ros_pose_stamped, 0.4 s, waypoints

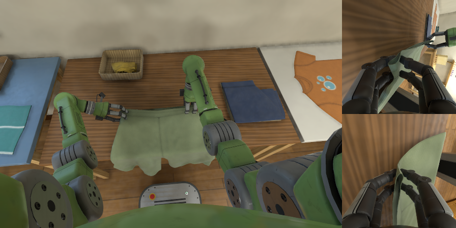R 499 -135 79, -26 1 -97, -97 1 26, 0, tips 19 -8 148, 18 7 148, -18 6 148, -18 -8 147. L 498 187 78, -1 -82 -57, -9 -57 82, 0, tips 18 5 144, 18 -11 144, -18 -8 141, -18 7 140. Base. Head -5 62. Camera 98 -5 814, 47 -4 -88, -9 -100 0
right_pose: {position: {x: 0.4993, y: -0.1351, z: 0.0789}, orientation: {x: 0.698, y: -0.704, z: -0.094, w: 0.090}}
right_gripper: {position: 0.0000}
right_thumb: {thumb_x: 0.0189, thumb_y: -0.0083, thumb_z: 0.1477}
right_index: {index_x: 0.0184, index_y: 0.0072, index_z: 0.1478}
right_middle: {middle_x: -0.0184, middle_y: 0.0057, middle_z: 0.1477}
right_ring: {ring_x: -0.0184, ring_y: -0.0079, ring_z: 0.1470}
left_pose: {position: {x: 0.4982, y: 0.1873, z: 0.0779}, orientation: {x: 0.885, y: -0.043, z: 0.016, w: 0.464}}
left_gripper: {position: 0.0000}
left_thumb: {thumb_x: 0.0178, thumb_y: 0.0051, thumb_z: 0.1443}
left_index: {index_x: 0.0184, index_y: -0.0107, index_z: 0.1444}
left_middle: {middle_x: -0.0184, middle_y: -0.0084, middle_z: 0.1410}
left_ring: {ring_x: -0.0184, ring_y: 0.0073, ring_z: 0.1404}
base: {forward: 0.0000, left: 0.0000, turn_left: 0.000}
head: {pan: -0.088, tilt: 1.082}

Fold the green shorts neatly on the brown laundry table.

right_pose: {position: {x: 0.4975, y: -0.1355, z: 0.0805}, orientation: {x: 0.699, y: -0.704, z: -0.093, w: 0.090}}
right_thumb: {thumb_x: 0.0185, thumb_y: 0.0230, thumb_z: 0.1281}
right_index: {index_x: 0.0184, index_y: -0.0344, index_z: 0.1171}
right_middle: {middle_x: -0.0184, middle_y: -0.0345, middle_z: 0.1169}
right_ring: {ring_x: -0.0184, ring_y: 0.0316, ring_z: 0.1194}
left_pose: {position: {x: 0.4966, y: 0.1883, z: 0.0802}, orientation: {x: 0.885, y: -0.043, z: 0.018, w: 0.464}}
left_thumb: {thumb_x: 0.0183, thumb_y: -0.0085, thumb_z: 0.1362}
left_index: {index_x: 0.0184, index_y: 0.0039, index_z: 0.1375}
left_middle: {middle_x: -0.0184, middle_y: 0.0046, middle_z: 0.1348}
left_ring: {ring_x: -0.0184, ring_y: -0.0047, ring_z: 0.1342}
base: {forward: 0.0228, left: 0.0001, turn_left: 0.000}
